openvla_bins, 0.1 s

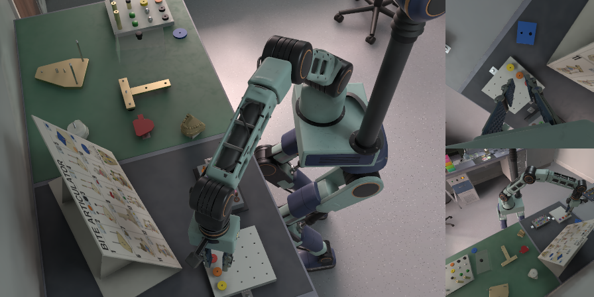R -13 259 1121, 2 60 80, -97 -18 16, 29. Base. Camera 1138, -1 -59 -80

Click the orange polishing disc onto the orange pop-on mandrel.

128 132 132 128 128 128 54 128 128 128
